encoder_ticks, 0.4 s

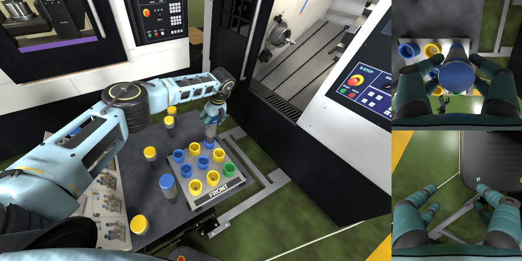R joints 8 15 -114 32 6 -15 17, 87 -234 508, 0 0 -100, 0 100 0, 63, tips 19 -40 131, 19 40 131, -19 40 131, -19 -40 131. L joints 85 9 -96 49 -97 81 -4, 614 100 1008, 9 10 -99, 70 -71 0, 39, tips 19 27 130, 19 -28 131, -19 -29 131, -19 29 131. Torso joints 811. Base. Head 17 49. Camera 128 23 1508, 63 20 -75, 30 -96 0
2143,2221,752,2411,2118,1880,2242,63,19,-40,131,19,40,131,-19,40,131,-19,-40,131,3016,2151,951,2608,944,2970,2007,39,19,27,130,19,-28,131,-19,-29,131,-19,29,131,811,0,0,2048,2244,2602

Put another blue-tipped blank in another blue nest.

2143,2221,752,2412,2118,1879,2242,63,19,-39,131,19,40,131,-19,40,131,-19,-40,131,3021,2153,953,2612,946,2975,2008,60,19,38,131,19,-38,131,-19,-39,131,-19,38,131,811,0,0,2048,2243,2602
